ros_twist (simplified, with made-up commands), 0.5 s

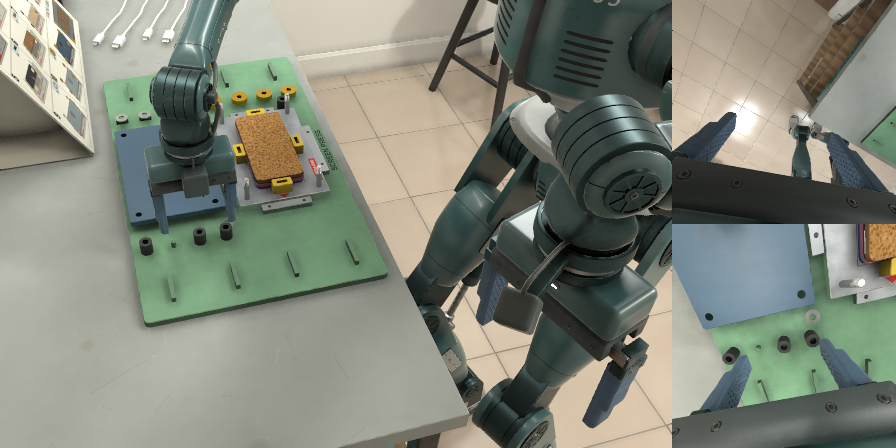R 528 -203 59, -1 0 -100, -95 32 1, 83. L 489 343 319, 0 0 -100, 0 -100 0, 110. Base. Camera 864 553 842, -44 -57 -70, -81 58 3

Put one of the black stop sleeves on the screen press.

right_twist: {linear: {x: 0.000, y: 0.000, z: -0.006}, angular: {x: 0.00, y: 0.00, z: 0.00}}
right_gripper: {position: 0.043}
left_twist: {linear: {x: 0.000, y: 0.000, z: 0.000}, angular: {x: 0.00, y: 0.00, z: 0.00}}
left_gripper: {position: 0.110}
cmd_vel: {linear: {x: 0.000, y: 0.000}, angular: {z: 0.000}}
